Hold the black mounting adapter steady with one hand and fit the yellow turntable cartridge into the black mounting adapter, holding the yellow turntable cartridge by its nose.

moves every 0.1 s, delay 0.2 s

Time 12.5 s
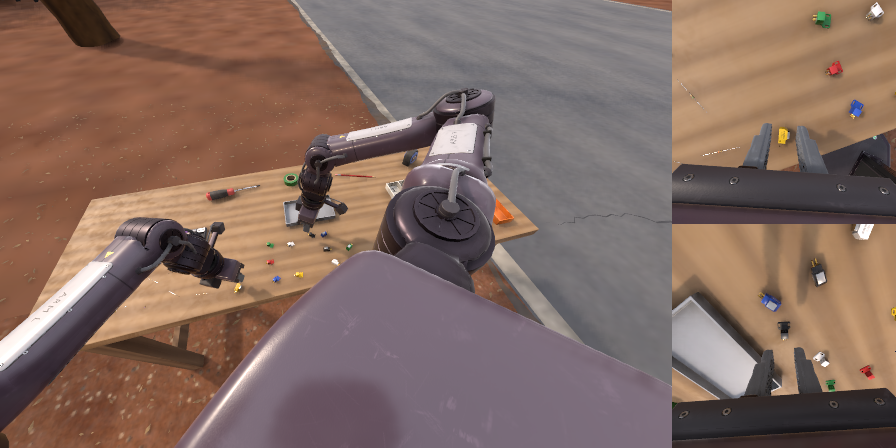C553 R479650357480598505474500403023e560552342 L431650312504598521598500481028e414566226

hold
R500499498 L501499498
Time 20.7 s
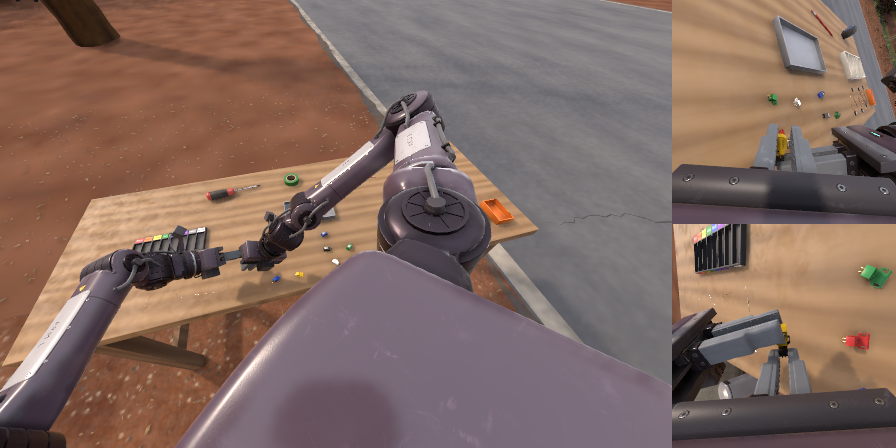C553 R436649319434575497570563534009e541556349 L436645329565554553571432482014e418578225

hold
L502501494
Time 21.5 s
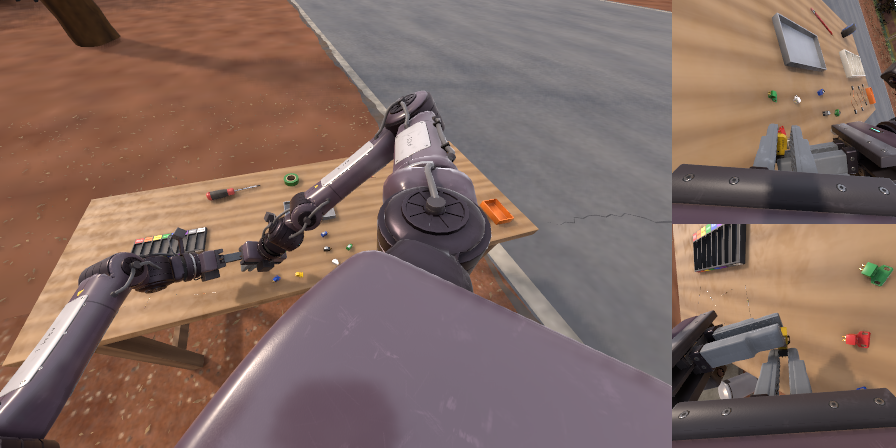C553 R436649319434575497570563534009e541556349 L436645328565554553571432482014e417579223

L500498501
L500497502
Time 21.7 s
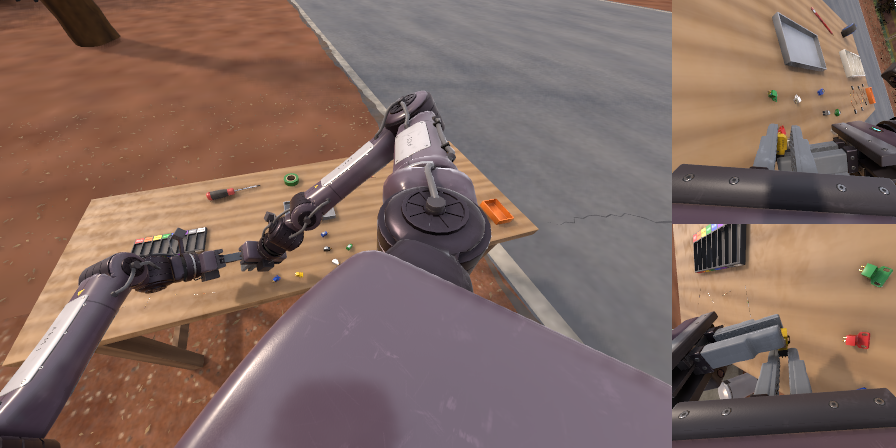C553 R436649319434575497570563534009e541556349 L436645328566554553571432482014e417579224

L501497501
L501497500
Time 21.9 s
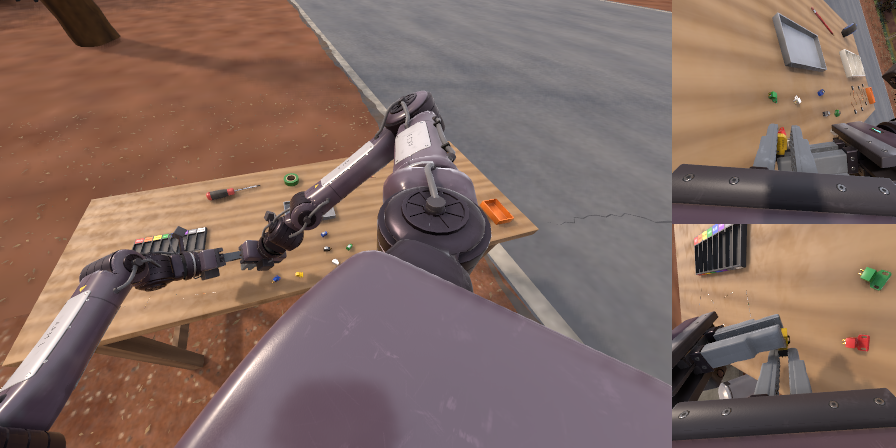C553 R436649320433574498570563534009e541556349 L436645329566554552571432482014e418578225

hold
hold
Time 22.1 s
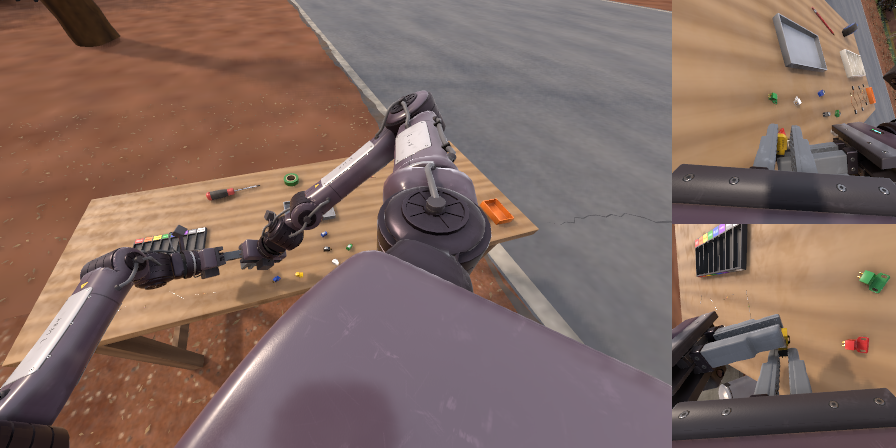C553 R436649320433574498570563534009e541556349 L436645329566555552571432482014e419577226

hold
L501499496
L502500494500500500513
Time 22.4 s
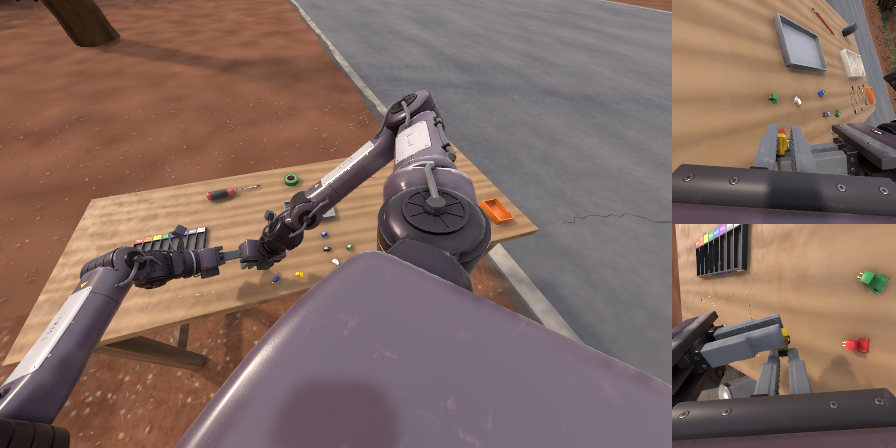C553 R436649320433574499570563534009e541556349 L436645329566555552571432482014e419577227

hold
L501500496
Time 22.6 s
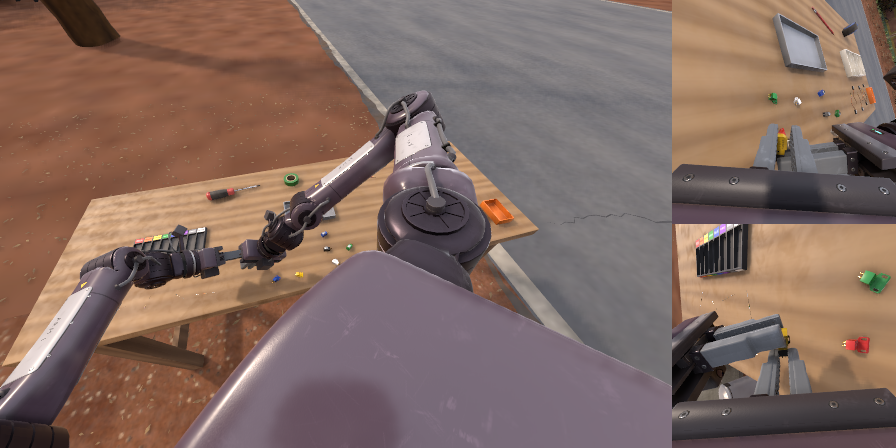C553 R436649320433574498570563534009e541556349 L436645329566555552571432482014e418577226

hold
L501499497
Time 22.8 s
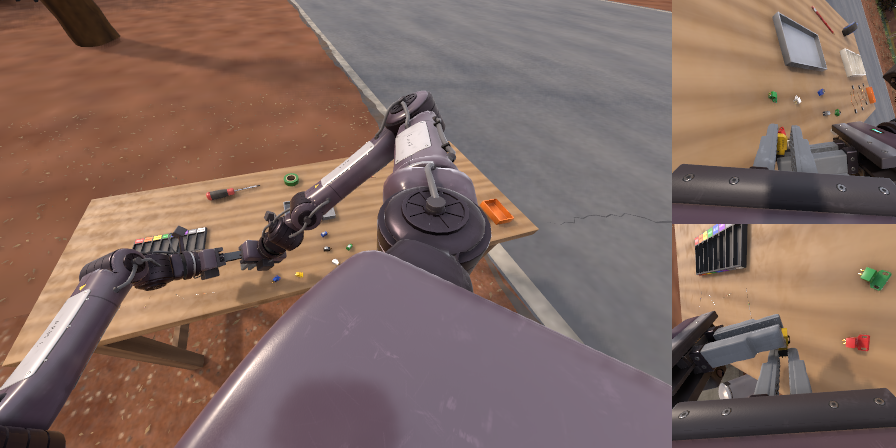C553 R436649320433574498570563534009e541556349 L436645328566555552571432482014e418578225

hold
hold
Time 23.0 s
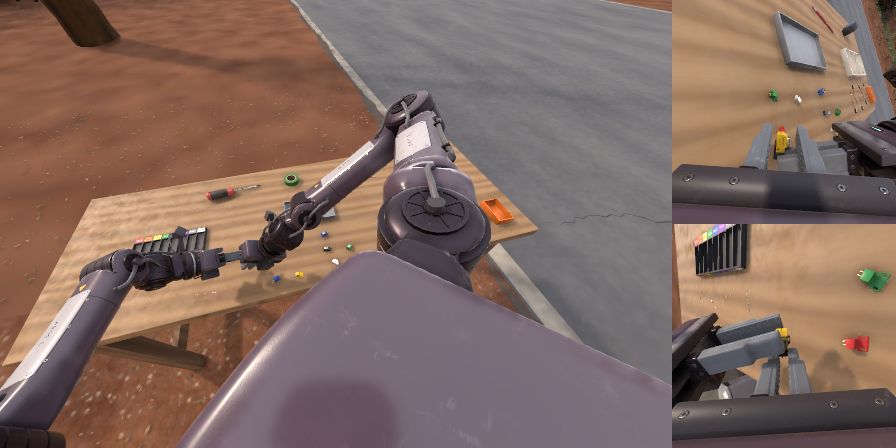C553 R436649320433574498570563534009e541556349 L436645328566555552571432482027e418578225

L499496499
L496493502
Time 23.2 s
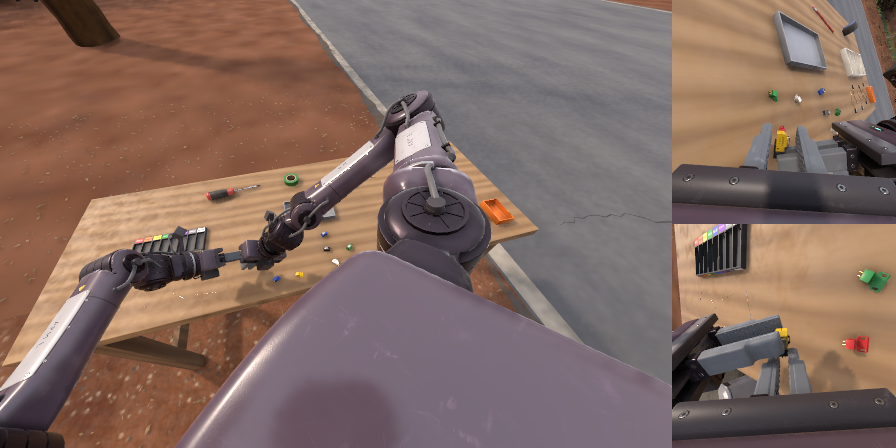C553 R436649320433574498570563534009e541556349 L436645328566555552571432482027e418578225

L493489504
L492487506
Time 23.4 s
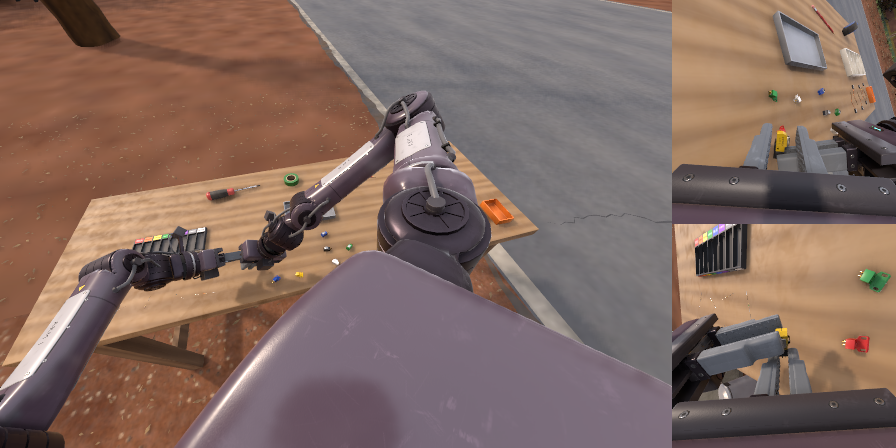C553 R436649320433574498570563534009e541556349 L435645328566555552571432482027e418577225

L490485507
L490484507e510486514
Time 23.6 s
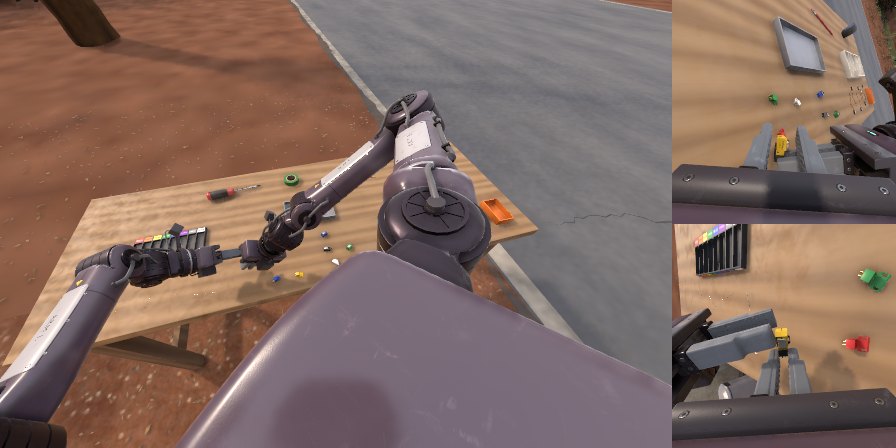C553 R436649320433574498570563534009e541556349 L434643330566555552571432482027e419575228

L494489503e505491509
Le503498503
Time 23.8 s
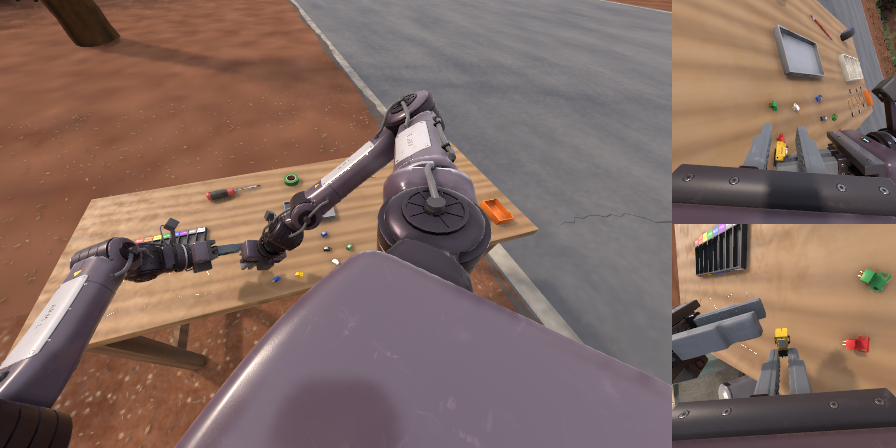C553 R436649320433574498570563534009e541556349 L432641331566555552571432482027e421572231

hold
hold
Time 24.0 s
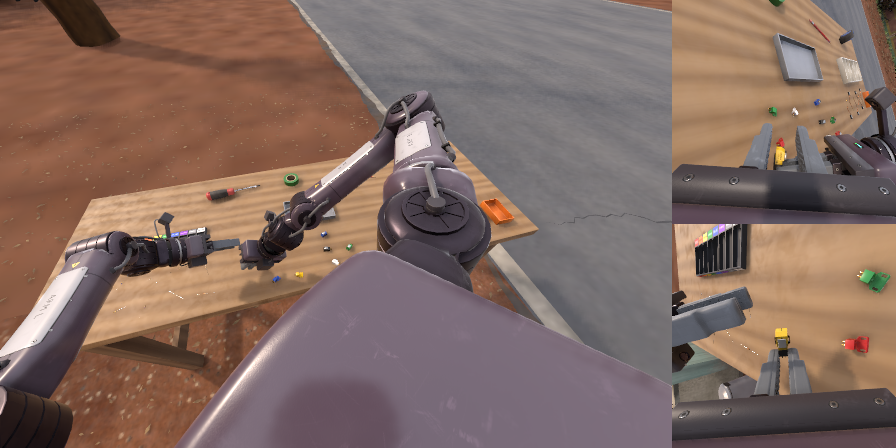C553 R436649320433574498570563534009e541556349 L429637333566555551571432482027e422570232

hold
hold
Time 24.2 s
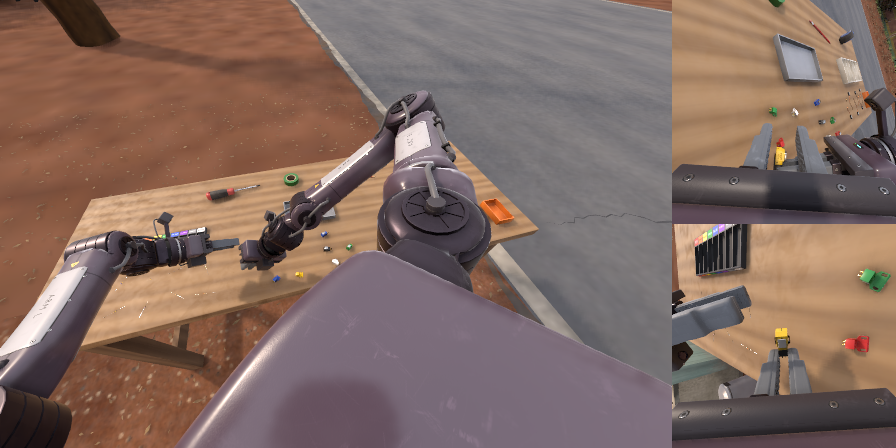C553 R436649320433574498570563534009e541556349 L429637333566555552571432482027e422570232

hold
L502499497
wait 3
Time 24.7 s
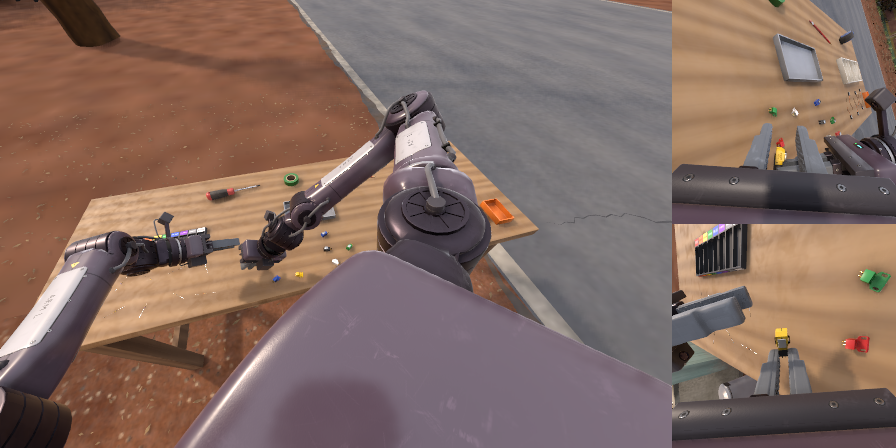C553 R436649320433574498570563534009e541556349 L430637333566555552571432482027e422570232

R502495506496505499500 L499496497
R505492513491511497500 L496494496
R512492518486518494500 L495494495
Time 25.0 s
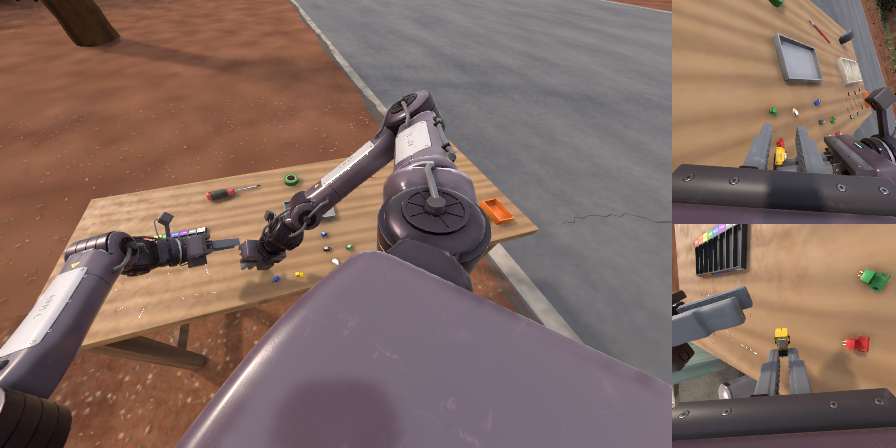C553 R436649320434575498570563533009e541556349 L430637333566555552571432482027e422570232

R520495520483523492500 L496495495e496497497
R523496519483525492500 L496495496e497497497
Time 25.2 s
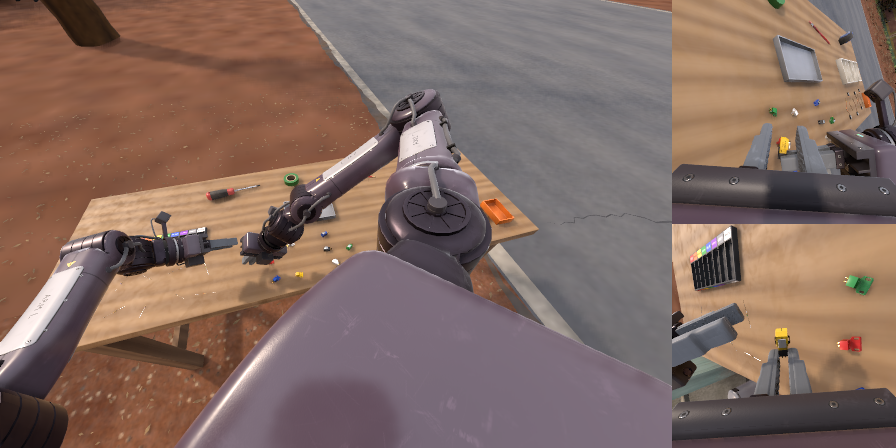C553 R437647323435576499573564524009e543555348 L429636333566555552571432482027e421570232

R523497518483526492500 L497495495e500498500
R523498517483527492500 L498496495e502499502
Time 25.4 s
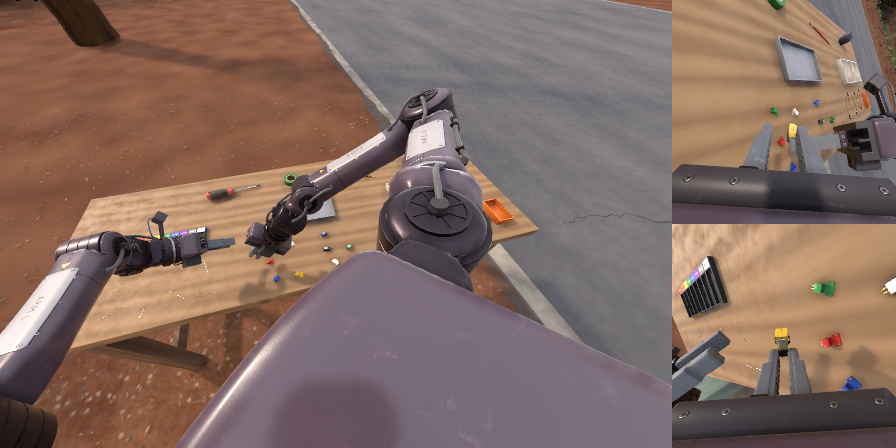C553 R442646329440580500580560496009e548554347 L427635332566555552571432482027e420569231

R522498517484528492500 L498497496
R522499517485528492500 L497497496
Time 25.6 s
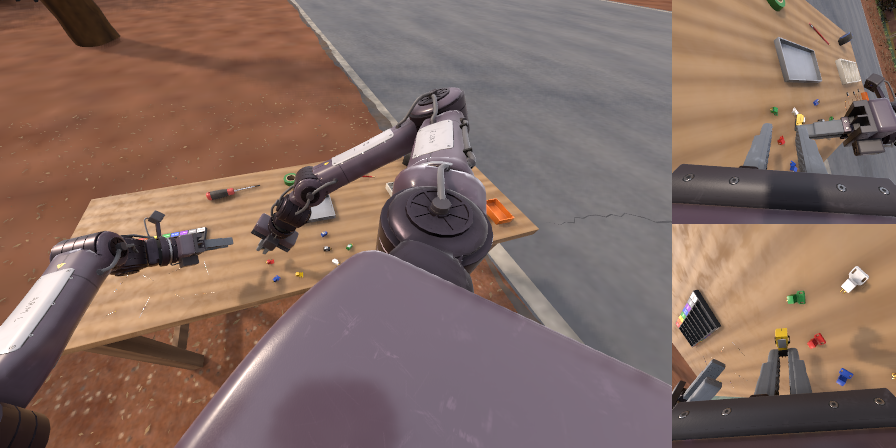C553 R447646333445584501580553472009e551553346 L426635332566555552571432482027e419568231

R522500516486528492500 L497496496
R521500515487529493500 L497496496
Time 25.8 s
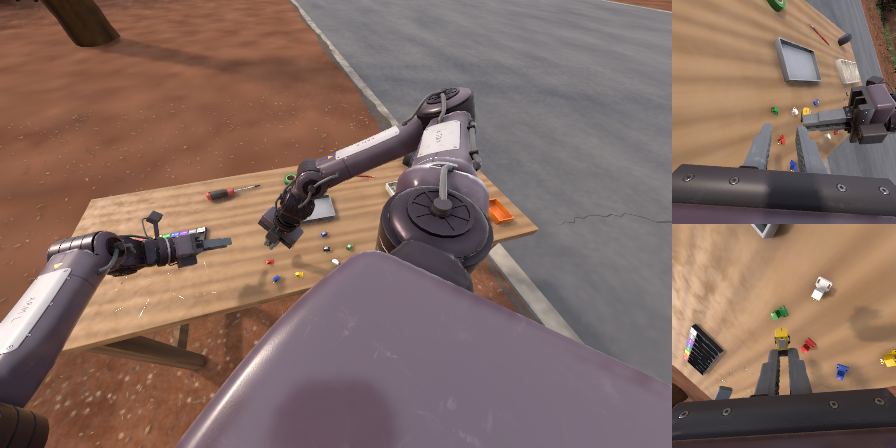C553 R452645337450587502574543449009e554553345 L425634332566555552571432482027e419568231

R521501514488530493500 L498496495
R521502514488530493500 L498496495
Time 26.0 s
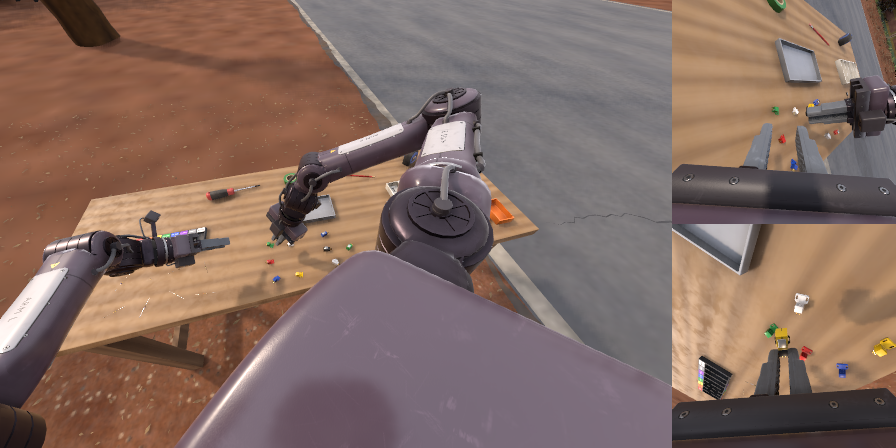C553 R457646341456590502563533430009e556552344 L424634331566555552571432482027e419568230

R520502514489530493500 L497496495
R520503514490530493500 L497496495
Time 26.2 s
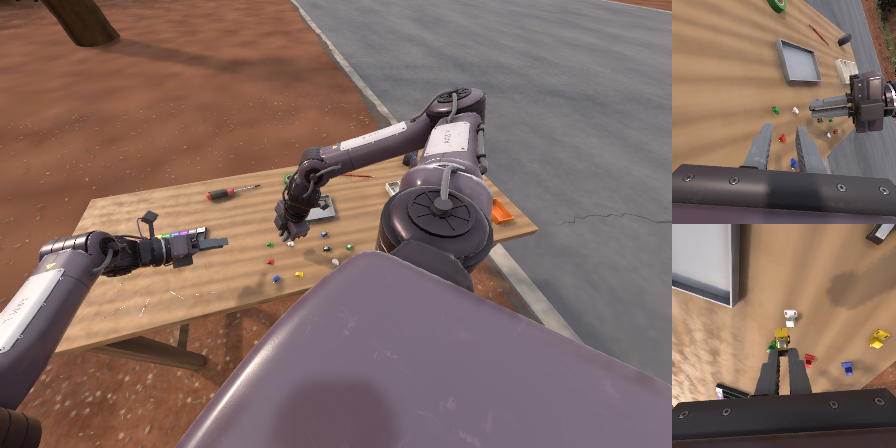C553 R462646344461592503546523414009e558552344 L423633331566555552571432482027e418567230

R520505513491531493500 L497496495501500500528
R520506512493530494500 L496496494
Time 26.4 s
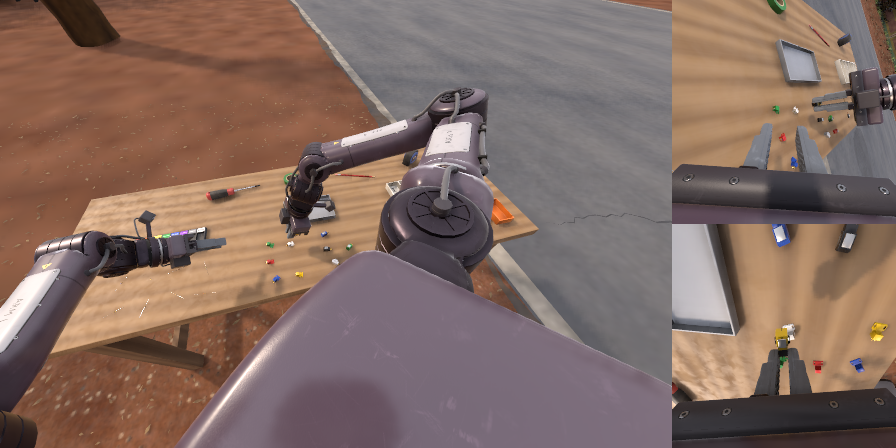C553 R466647348467594504526513404009e558552343 L422633330566555552571432482027e418567230

R519509512494528494500 L495495493
R518514512496522496500 L493494492
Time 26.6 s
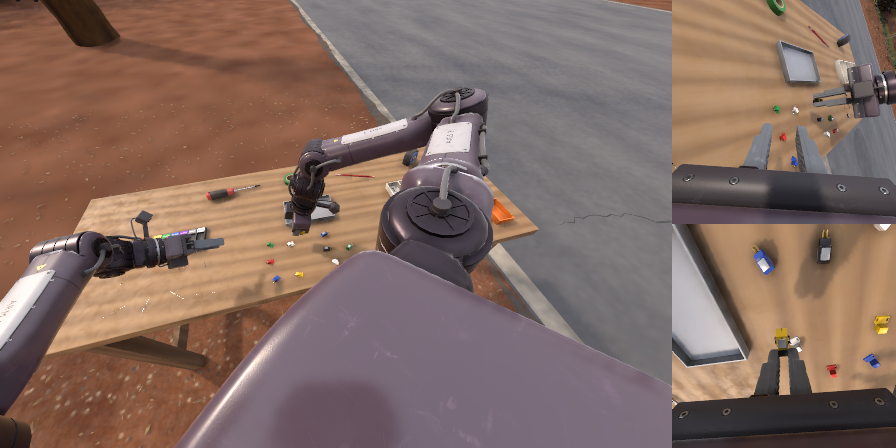C553 R470648351473596505503506400009e558552343 L421632330566554552571432482027e417567229

R516518510498514497500 L491493491
R511519505499507499500 L490493490
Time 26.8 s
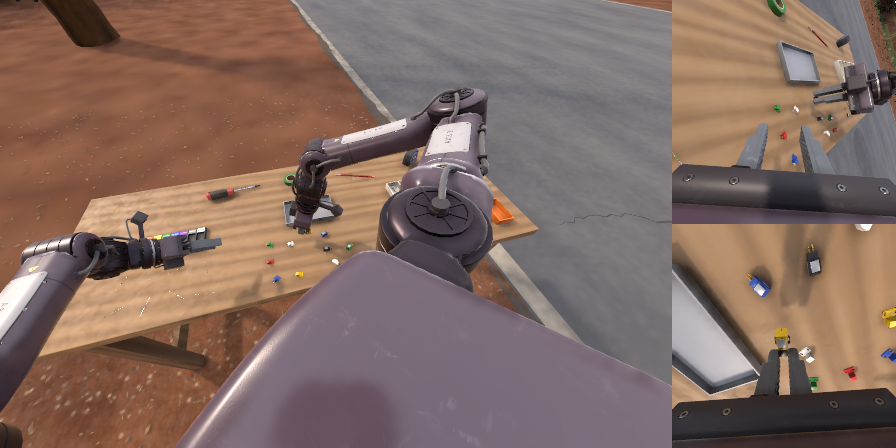C553 R475651354478597506483502401009e558552343 L420631329566554552571432482044e416566228

R504517502 L491494491
R501510500 L496496493
